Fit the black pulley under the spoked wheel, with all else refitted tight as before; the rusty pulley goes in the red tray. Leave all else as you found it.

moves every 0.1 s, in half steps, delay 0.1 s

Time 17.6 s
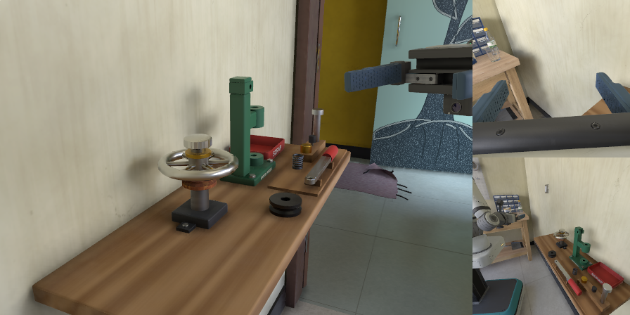C518 R538513340413508451452511587110e594436311

hold
R495494503507500493500
R490484510516500482500
R477480523521498474500
R461484539521498471500
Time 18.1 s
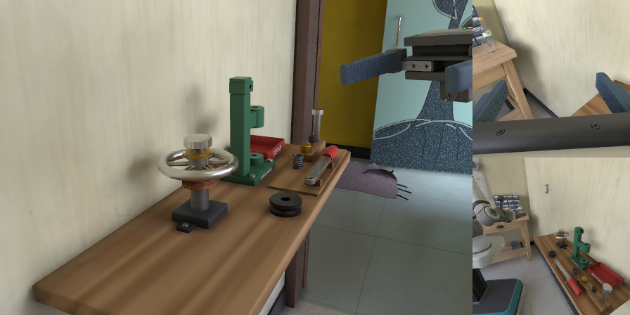C518 R536511342415522452453508588110e594434304

R448494555523498470500
R445504557524498471460
R445514557524498471500
R444524560523498470500
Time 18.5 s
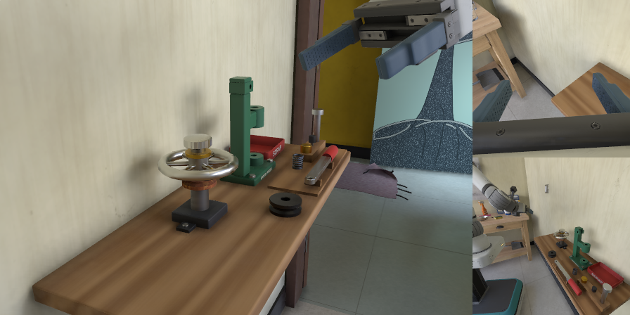C518 R525511354423547456452503588092e592434304

R444528560523498470500
R446530559523498470500
R447530558523498470500
R448530559523496470500
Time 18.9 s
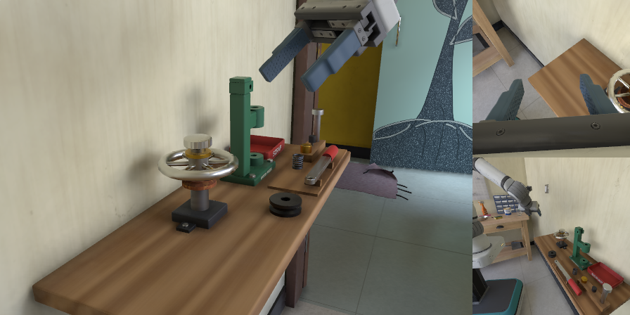C518 R513517367437569465450499587070e585437311

R448530559521496471500
R448528559521496471500
R448526559523496470500
R448524559522494468500
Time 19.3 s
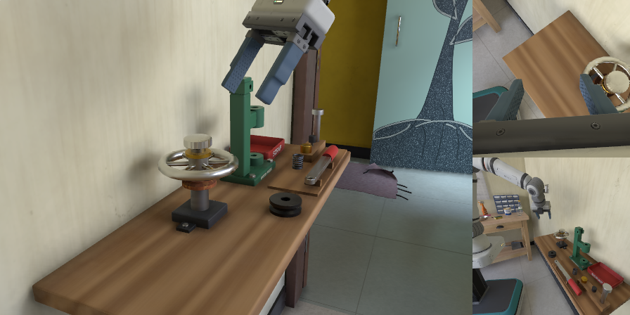C518 R502523379456586475446497584070e575441320

R448526559520494469500
R450530558520494469500
R457534554520494469500
R466538545520494469500
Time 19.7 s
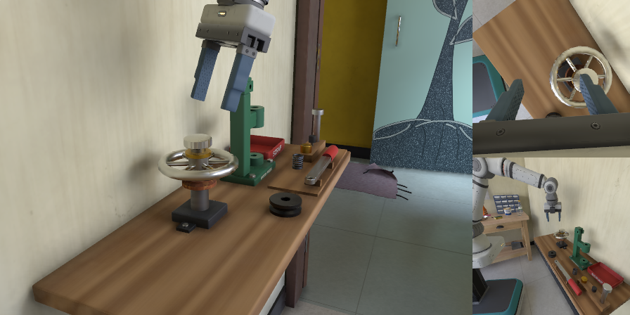C518 R492529392478597487442497581070e562450329

R480536531520494469500
R494528516519494468500
R502516506515496475500
hold
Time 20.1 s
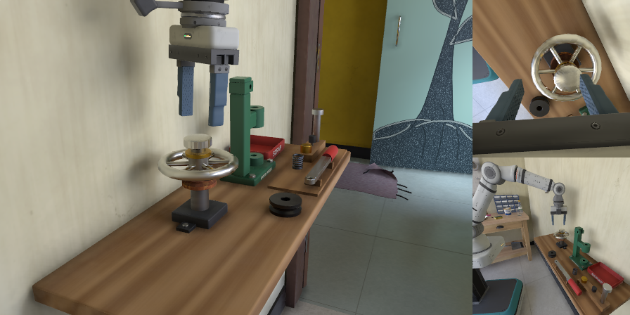C518 R489535396499600499438500579070e553455332

hold
R503498501
R502500499500500500485
R498506511500508500500
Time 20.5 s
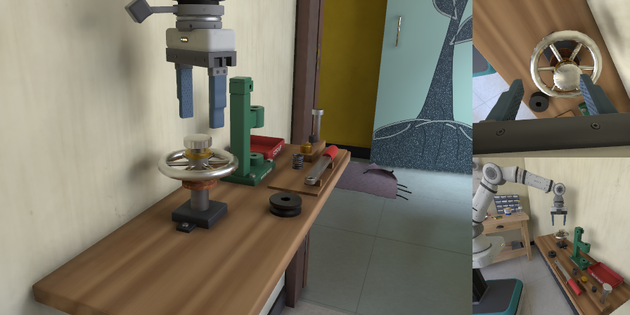C518 R490535397500600500438500579070e552455331

R492514527500524500500
R490528536500534500500
R492544527500538500500
R497544514500538500500
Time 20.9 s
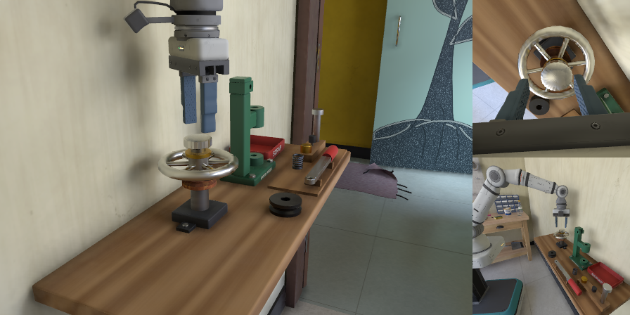C518 R488540402500600500456500590055e549460336

R499534506500538500500
R500522500500528500500
R500514500
hold
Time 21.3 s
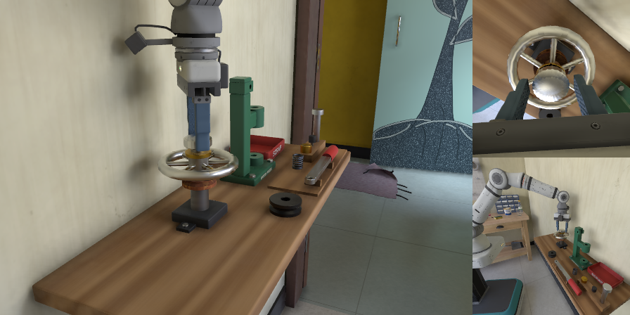C518 R488546403500600500475500597055e548462337

R500500500
R499498498500500500460
R499500498500500500460
R500500500500500500460
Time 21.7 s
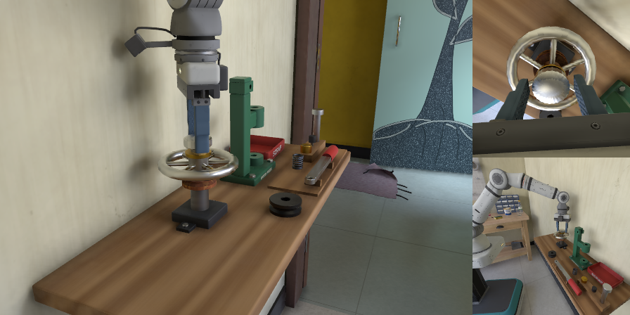C518 R488546403500600500475500597055e548462337

hold
R502498499500500500460
R501498502500500500490
R501498502500500500490
R501498502500500500490
